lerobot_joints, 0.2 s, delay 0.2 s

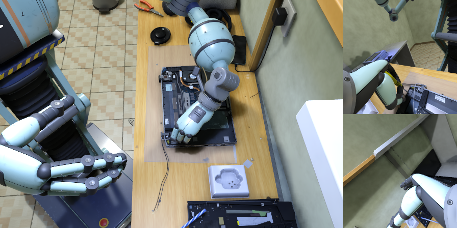R joints 63 36 -30 127 -118 72 -74, 506 -37 492, 7 94 -32, 99 -10 -8, 96, tips 15 -12 123, 21 106 124, 4 106 125, -13 107 122. L joints 46 57 -59 96 110 -67 -59, 454 222 74, -17 -14 -98, -9 99 -12, 1, tips 18 -34 106, 19 -56 107, 6 -44 69, -10 -40 61. Torso joints 489. Camera 707 -103 814, -36 41 -84, 74 67 1
{"right_j1.pos": 62.7, "right_j2.pos": 36.1, "right_j3.pos": -29.7, "right_j4.pos": 126.7, "right_j5.pos": -118.2, "right_j6.pos": 71.6, "right_j7.pos": -74.0, "right_grip.pos": 100, "right_thumb_x.pos": 14.9, "right_thumb_y.pos": -12.0, "right_thumb_z.pos": 123.1, "right_index_x.pos": 21.1, "right_index_y.pos": 105.6, "right_index_z.pos": 124.2, "right_middle_x.pos": 3.9, "right_middle_y.pos": 106.3, "right_middle_z.pos": 125.3, "right_ring_x.pos": -12.5, "right_ring_y.pos": 106.7, "right_ring_z.pos": 121.6, "left_j1.pos": 46.1, "left_j2.pos": 57.1, "left_j3.pos": -59.1, "left_j4.pos": 96.3, "left_j5.pos": 109.7, "left_j6.pos": -66.7, "left_j7.pos": -59.1, "left_grip.pos": 1, "left_thumb_x.pos": 17.5, "left_thumb_y.pos": -34.2, "left_thumb_z.pos": 105.9, "left_index_x.pos": 18.6, "left_index_y.pos": -56.1, "left_index_z.pos": 107.3, "left_middle_x.pos": 6.4, "left_middle_y.pos": -43.5, "left_middle_z.pos": 69.3, "left_ring_x.pos": -10.2, "left_ring_y.pos": -40.0, "left_ring_z.pos": 61.3, "t1.pos": 489.1}

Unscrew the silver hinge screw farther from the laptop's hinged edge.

{"right_j1.pos": 62.7, "right_j2.pos": 36.1, "right_j3.pos": -29.7, "right_j4.pos": 126.6, "right_j5.pos": -118.2, "right_j6.pos": 71.7, "right_j7.pos": -74.0, "right_grip.pos": 100, "right_thumb_x.pos": 14.9, "right_thumb_y.pos": -12.0, "right_thumb_z.pos": 123.1, "right_index_x.pos": 21.1, "right_index_y.pos": 105.6, "right_index_z.pos": 124.3, "right_middle_x.pos": 3.9, "right_middle_y.pos": 106.3, "right_middle_z.pos": 125.3, "right_ring_x.pos": -12.6, "right_ring_y.pos": 106.7, "right_ring_z.pos": 121.6, "left_j1.pos": 46.1, "left_j2.pos": 60.1, "left_j3.pos": -61.0, "left_j4.pos": 106.2, "left_j5.pos": 98.5, "left_j6.pos": -60.6, "left_j7.pos": -52.6, "left_grip.pos": 0, "left_thumb_x.pos": 18.5, "left_thumb_y.pos": -40.2, "left_thumb_z.pos": 102.9, "left_index_x.pos": 19.7, "left_index_y.pos": -51.0, "left_index_z.pos": 105.3, "left_middle_x.pos": 6.5, "left_middle_y.pos": -43.5, "left_middle_z.pos": 64.6, "left_ring_x.pos": -10.2, "left_ring_y.pos": -41.0, "left_ring_z.pos": 58.3, "t1.pos": 489.0}
